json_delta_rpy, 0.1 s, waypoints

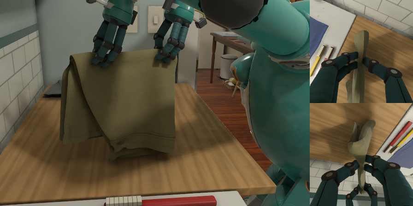R 355 280 270, 31 29 -91, -72 69 -3, 4, tips 0 -10 144, 12 10 146, -12 11 146. L 469 391 271, 31 28 -91, 72 -70 3, 5, tips 0 10 143, 12 -12 146, -12 -11 145. Base. Camera 143 1017 412, 27 -90 -33, -95 -30 2

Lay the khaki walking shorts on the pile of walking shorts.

{"right": {"position": {"x": -0.5, "y": -1.2, "z": 0.2}, "rotation": {"roll": -0.1, "pitch": -0.2, "yaw": 0.4}, "grip": 0.00, "thumb": {"thumb_x": 0.0, "thumb_y": 15.1, "thumb_z": -7.4}, "index": {"index_x": 0.0, "index_y": -12.3, "index_z": -5.1}, "middle": {"middle_x": 0.0, "middle_y": -12.8, "middle_z": -5.8}}, "left": {"position": {"x": -0.3, "y": 0.1, "z": 0.2}, "rotation": {"roll": -0.1, "pitch": 0.0, "yaw": 0.3}, "grip": 0.00, "thumb": {"thumb_x": 0.0, "thumb_y": -13.4, "thumb_z": -6.4}, "index": {"index_x": 0.0, "index_y": 12.3, "index_z": -5.1}, "middle": {"middle_x": 0.0, "middle_y": 10.9, "middle_z": -4.0}}, "base": {"forward": 10.3, "left": -13.0, "turn_left": -2.2}}
